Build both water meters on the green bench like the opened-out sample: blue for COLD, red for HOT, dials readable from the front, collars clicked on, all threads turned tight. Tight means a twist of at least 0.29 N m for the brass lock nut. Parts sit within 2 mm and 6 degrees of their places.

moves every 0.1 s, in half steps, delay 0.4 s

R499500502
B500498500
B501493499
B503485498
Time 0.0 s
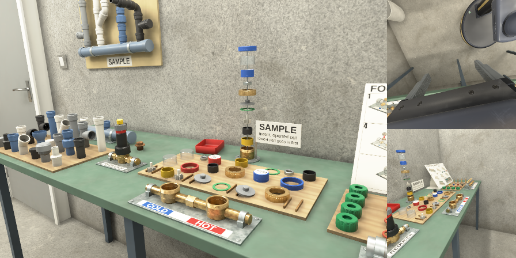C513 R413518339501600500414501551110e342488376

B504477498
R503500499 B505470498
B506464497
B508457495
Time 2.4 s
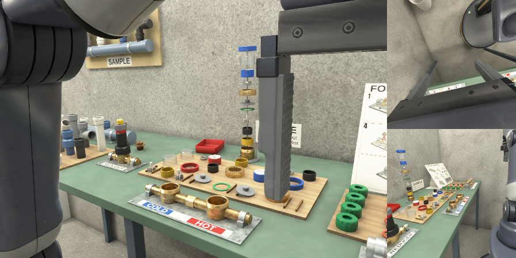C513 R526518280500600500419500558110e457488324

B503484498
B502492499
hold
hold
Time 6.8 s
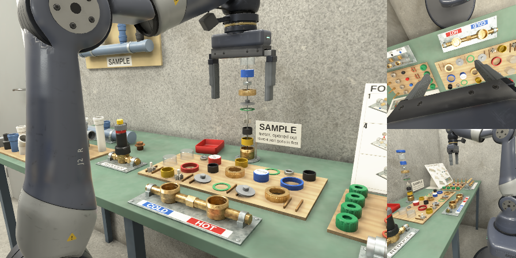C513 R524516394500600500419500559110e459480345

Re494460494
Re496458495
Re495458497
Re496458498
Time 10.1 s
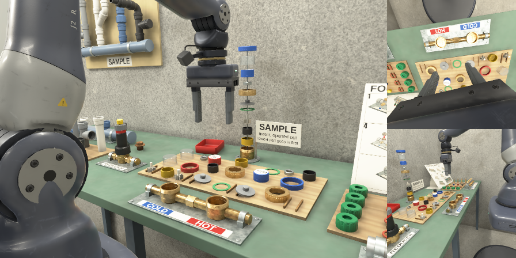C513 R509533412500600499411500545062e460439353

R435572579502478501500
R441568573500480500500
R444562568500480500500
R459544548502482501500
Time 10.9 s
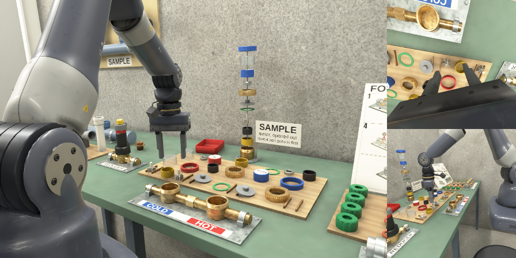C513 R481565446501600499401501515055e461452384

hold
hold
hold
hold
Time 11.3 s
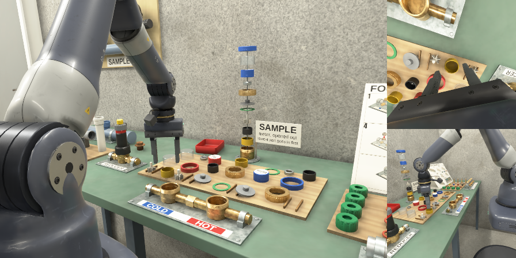C513 R477569450500600500400500504055e460455389

hold
R500496496
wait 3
R503510499
R502520501
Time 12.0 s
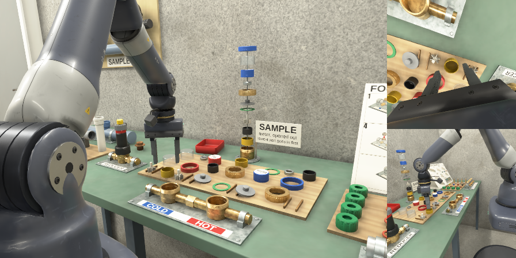C513 R477569450500600500400500503055e460455389

R500528500
R501530498
R501524498
R501514498
hold
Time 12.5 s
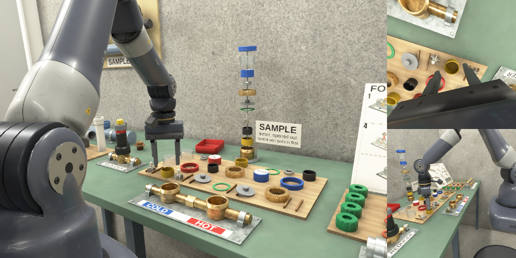C513 R477572450500600500400500503055e460456390

hold
R501498498500500500480
hold
hold
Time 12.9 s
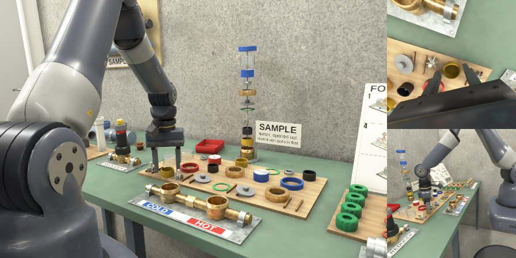C513 R477577451500600500400500503055e461459393

hold
hold
hold
R499500497500500500492
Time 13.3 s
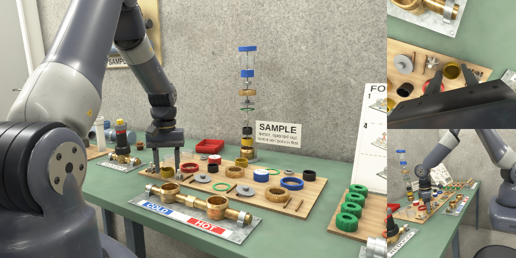C513 R477577451500600500400500503045e461459393

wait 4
R501478498
R500452496
R504420480501510498500
R506404455500522500500
R510422417500530500500
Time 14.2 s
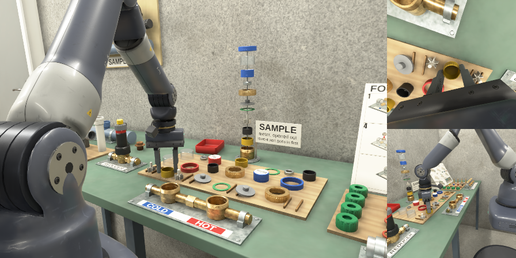C513 R477577450500600500400500503040e461459393

R514454388500534500500
R516482375500536500500
R515500381498538499500
R511506411498538499500
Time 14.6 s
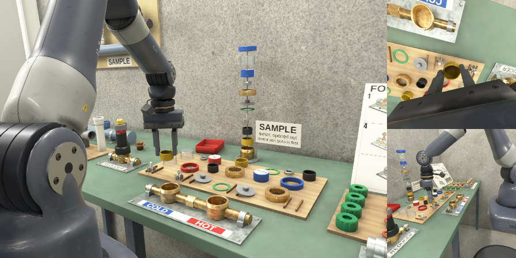C513 R478560444500600500401500514040e459450382

R507504440500536500500
R504502466499532502500
R505500482500526500500
R502500492498514499500
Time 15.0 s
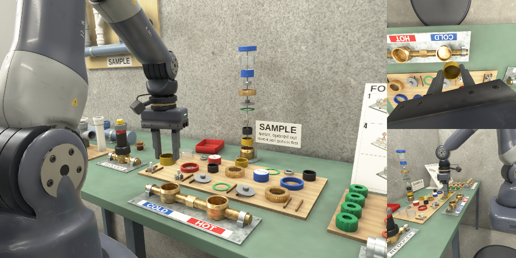C513 R481557419501600500409500541040e457441363

hold
hold
hold
hold
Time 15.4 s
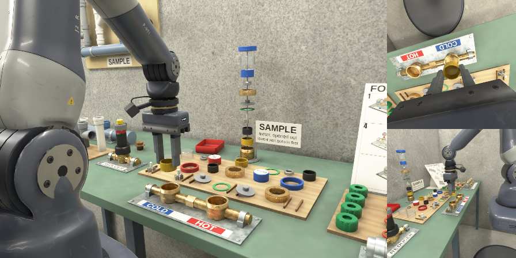C513 R482557412500600500420500560040e456439358

hold
R500500500
hold
R500500500
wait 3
R501500498
hold
hold
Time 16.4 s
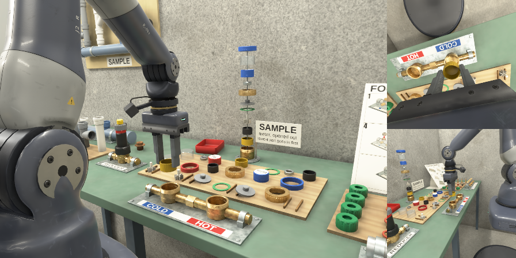C513 R482557412501600499420501560040e456440358

R500512500
R499526502
R499538502
R500540500502500501500
R500534500
R501526498
R501516498
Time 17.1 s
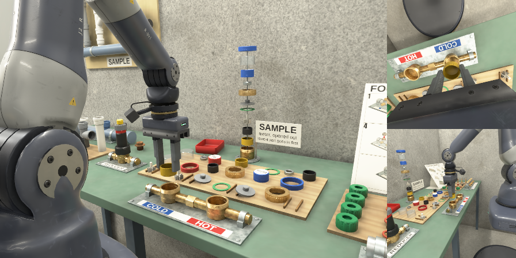C513 R482561413501600499420501560040e457440360

R501510498
R500508500
R500508500
hold
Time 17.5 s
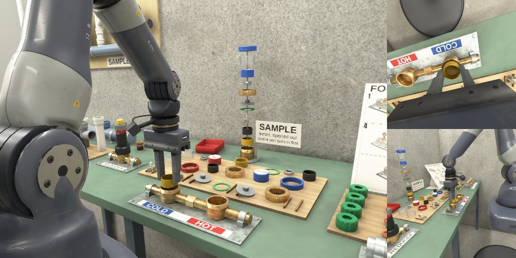C513 R482568413500600500420500560040e460443366

hold
hold
R501500498
hold
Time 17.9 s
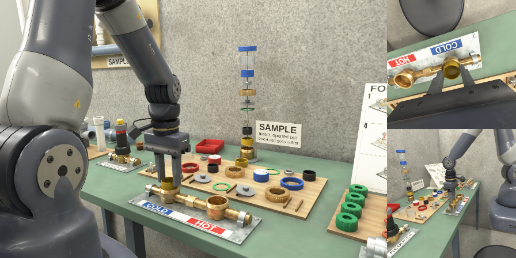C513 R482570413500600500420500560040e460443367

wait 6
R501500498500500500510
R501500498500500500508
hold
hold
R500496500
R500486500
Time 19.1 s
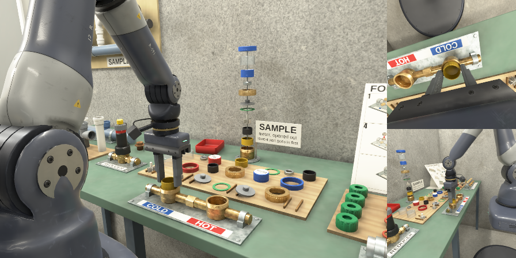C513 R482570413500600500420500560048e460443367

R500478500
R501484498
hold
hold
R500500500500500500475
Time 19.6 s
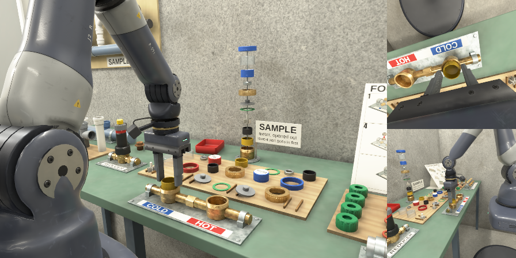C513 R482569413500600500420500560048e460443367

hold
hold
hold
hold
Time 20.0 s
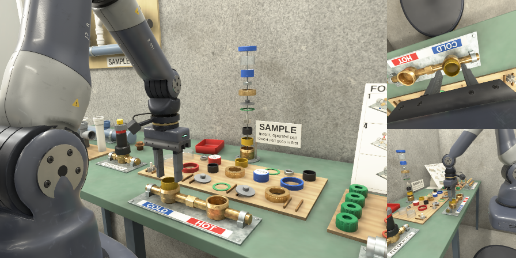C513 R482567413500600500420500560048e459442365

hold
R501502498
R499510497
R499518497
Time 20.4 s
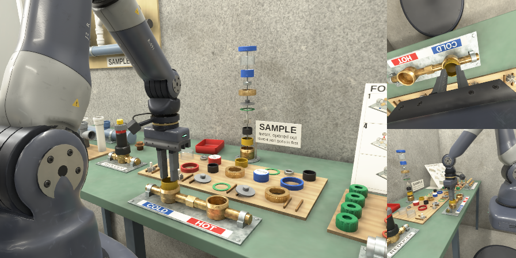C513 R482567413500600500420500560023e459442365

R499522497
R501528498
R501530498
R499526497500500500493
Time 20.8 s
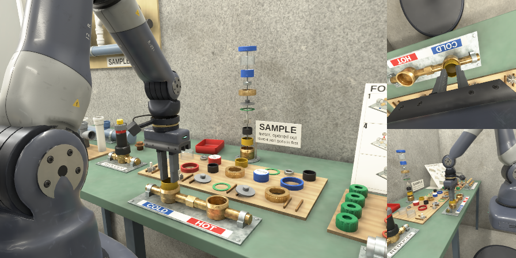C513 R482568413500600500420500560023e460443366

R499520497
hold
hold
hold
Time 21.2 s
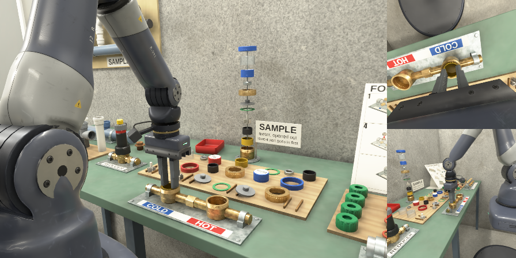C513 R482572413500600500420500560023e461444369

hold
R503506495
R505494498496500498531
R511482508
R522478527
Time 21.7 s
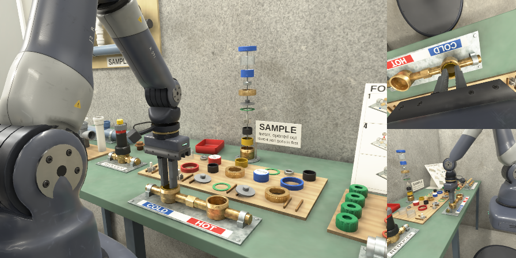C513 R482572413500600501420499560018e461444369

R543486559
R564498588
R574506603
R579510607
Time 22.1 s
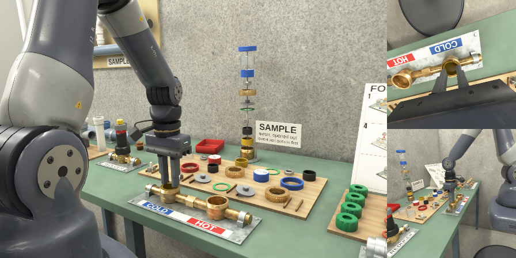C513 R483570414500600500420500560028e461444368

R574510603
R568510595
R550508567
R533504545
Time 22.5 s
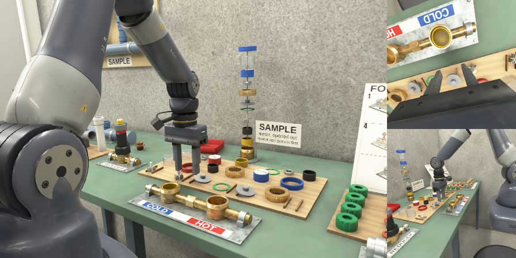C513 R495569431500600499420500560049e468451379

R518500525
R510500512
hold
hold
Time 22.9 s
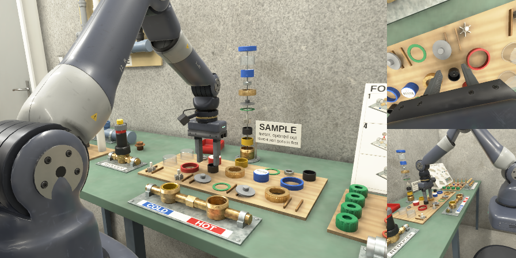C513 R510571451500600499420500560049e476463392

hold
hold
hold
R499496497
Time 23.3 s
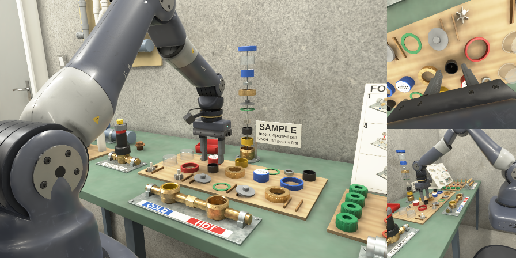C513 R513572455500600500420500560049e478466394

hold
R499498497
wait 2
R499510497
R499522497
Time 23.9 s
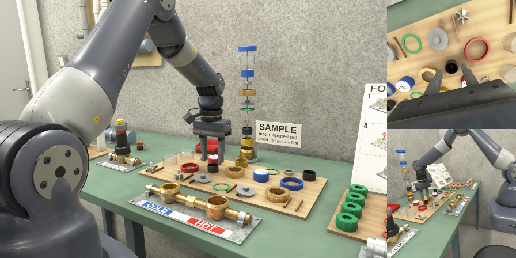C513 R513572455500600500420500560049e478466394

R499524497
R501518498
hold
hold
R499498497500500500479
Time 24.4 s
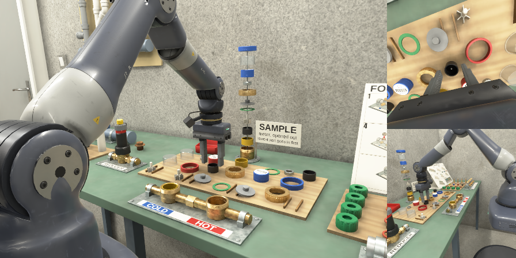C513 R512575455500600500420500560049e478467395

hold
hold
hold
hold
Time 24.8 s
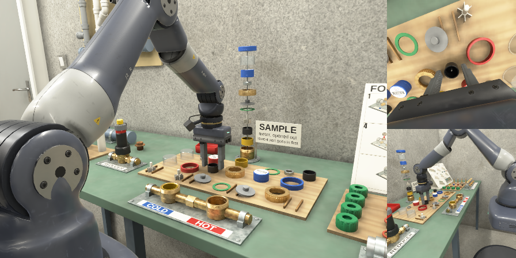C513 R513577455500600500420500560049e479468395

hold
R501498498500500500491
hold
hold
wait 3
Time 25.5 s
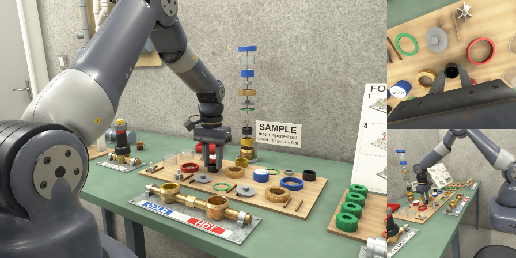C513 R513577455500600499420501560034e479468396

R497482496
R492464489
R474454464
R455456435
R440468416
R432482405
R429492399
